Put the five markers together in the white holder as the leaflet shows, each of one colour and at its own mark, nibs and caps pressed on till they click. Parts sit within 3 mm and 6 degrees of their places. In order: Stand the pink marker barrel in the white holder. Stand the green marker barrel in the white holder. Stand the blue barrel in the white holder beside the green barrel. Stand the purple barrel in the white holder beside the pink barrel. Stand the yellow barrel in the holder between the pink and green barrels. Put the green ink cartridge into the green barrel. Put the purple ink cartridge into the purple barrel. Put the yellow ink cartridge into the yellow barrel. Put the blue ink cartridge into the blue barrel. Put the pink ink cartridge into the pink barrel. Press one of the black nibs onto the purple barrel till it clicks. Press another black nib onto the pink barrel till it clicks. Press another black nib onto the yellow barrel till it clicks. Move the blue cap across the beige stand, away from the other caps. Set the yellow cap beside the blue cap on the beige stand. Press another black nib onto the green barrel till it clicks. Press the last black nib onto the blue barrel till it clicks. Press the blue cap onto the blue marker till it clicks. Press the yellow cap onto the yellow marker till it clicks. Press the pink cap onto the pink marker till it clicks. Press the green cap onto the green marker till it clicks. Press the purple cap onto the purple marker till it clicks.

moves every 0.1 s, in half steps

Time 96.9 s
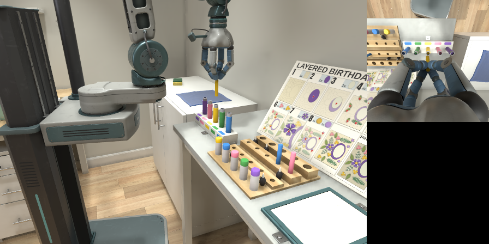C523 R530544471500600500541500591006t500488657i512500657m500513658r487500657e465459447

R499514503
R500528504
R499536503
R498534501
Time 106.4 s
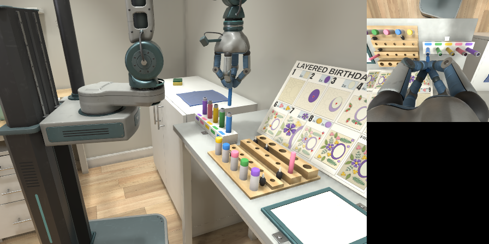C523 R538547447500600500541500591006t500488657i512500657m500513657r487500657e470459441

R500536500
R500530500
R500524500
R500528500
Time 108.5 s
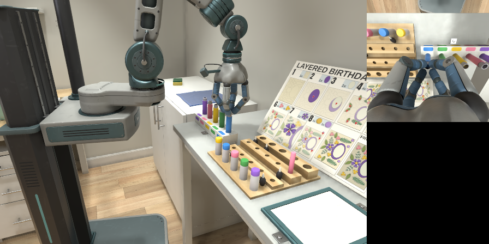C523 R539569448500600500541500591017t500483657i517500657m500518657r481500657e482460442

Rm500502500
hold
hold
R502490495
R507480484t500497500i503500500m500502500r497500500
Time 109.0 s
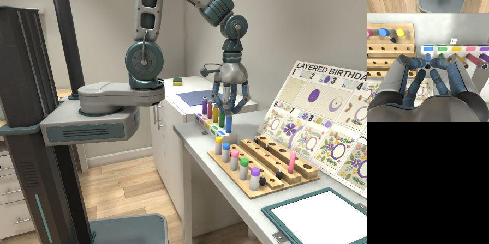C523 R539569447500600500541500591021t500480657i520500657m500520657r480500657e481460442

R520476462
R532478439i502500500
R543486421
R547492412
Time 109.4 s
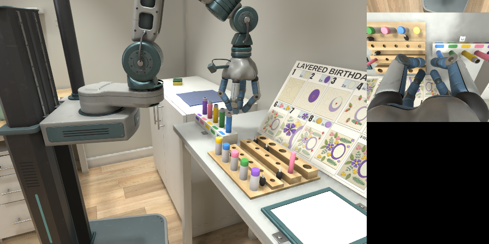C523 R545564436500600500541500591026t500477657i522500657m500522657r477500657e484460437

R549498407
R550500404
R551502406
R551504406
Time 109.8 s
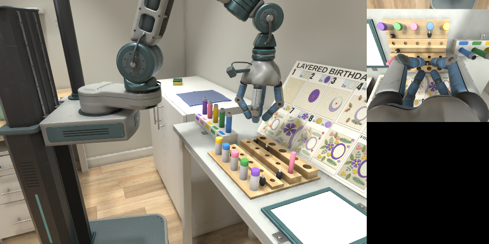C523 R555564416500600500541500591026t500477657i522500657m500522657r477500657e494464428

R549506407
R547508408
R545512416
R538516429
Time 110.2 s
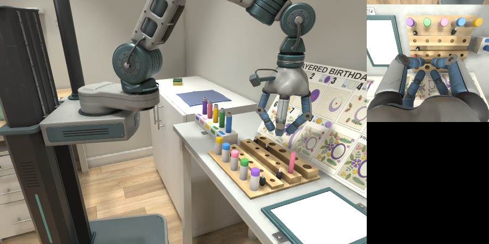C523 R565566397499600500541500591026t500477657i522500657m500522657r477500657e503471418

R528520448
R519522464
R512518480
R507514492
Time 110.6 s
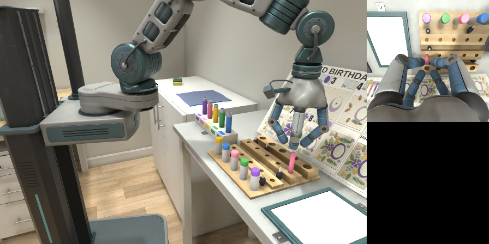C523 R570570388500600500541500591026t500477657i522500657m500522657r477500657e508476412

R503508496
R500504500
hold
hold
hold
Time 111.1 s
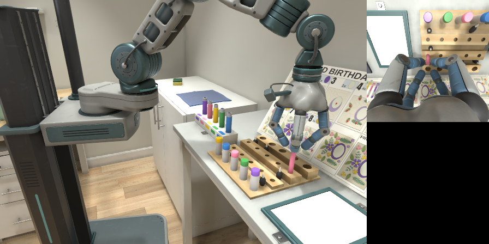C523 R570571388500600500541500591026t500477657i522500657m500522657r477500657e509476412

R500510500
R499522498t500504500i495500500m500495500r504500500
R497528499
R498526501t500504500m500495500
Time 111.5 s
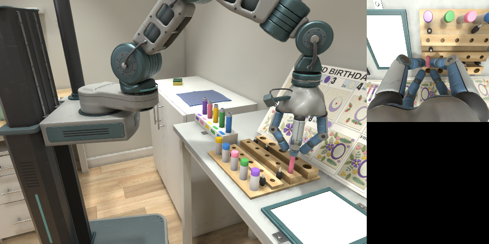C523 R570575388500600500541500591020t500480657i519500657m500519658r480500657e510478412

R500522500t500504500i495500500m500495500r504500500
R500518500t500504500i495500500m500495500r504500500
R500512500t500504500i495500500m500495500
Rt500504500i495500500m500495500r504500500
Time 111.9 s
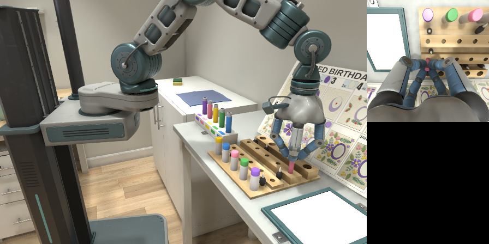C523 R570579388500600500541500591010t500484657i514500657m500514658r484500657e511479411

R500502500t500500501i495500500m500499500r504500500
Rt500501500i499500500m500498499r501500500
Rt500505497i492500495m500491495r507500496
Rt500510494i486500491m500484491r513500492
Rt500512493i482500489m500481489r517500490
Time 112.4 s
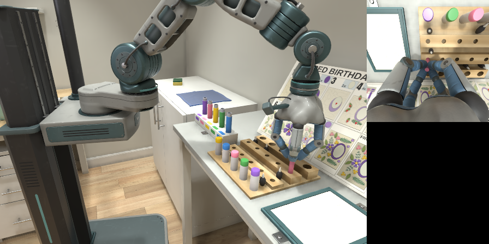C523 R570579388500600500541500591007t500486657i512500657m500512657r486500657e511479411

hold
R500498500
R500486500
R500470500
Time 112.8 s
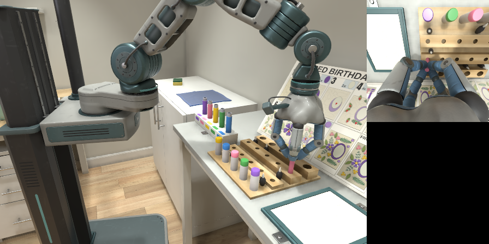C523 R570578388500600500541500591006t500487656i511500657m500512657r486500656e511479411

R498446501
R497430506
R489428526
R477436549
